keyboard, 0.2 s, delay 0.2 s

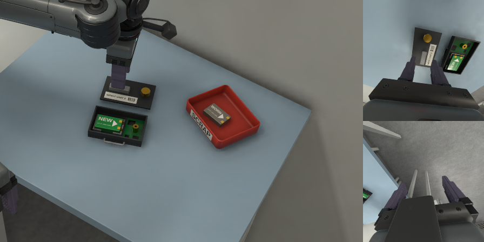R -193 827 466, 0 100 0, -65 0 -76, 94. L -6 919 894, 0 100 0, -14 0 -99, 40. Base. Camera 975, 10 76 64, 99 -13 0

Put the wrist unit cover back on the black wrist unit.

L> f10
